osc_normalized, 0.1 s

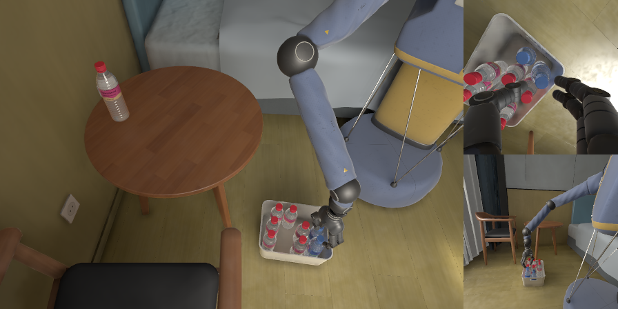R 693 -20 239, 0 3 -100, 35 94 3, 48, tips 0 -36 177, 15 35 178, -15 35 179. Camera 1286 -2 1363, -46 -40 -79, -66 75 1

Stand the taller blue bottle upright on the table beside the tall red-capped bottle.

[0.004, 0.001, -0.049, 0.000, 0.000, 0.000, 0.38, 0.000, 0.012, 0.000, 0.000, -0.010, 0.000, 0.000, -0.010, 0.000]
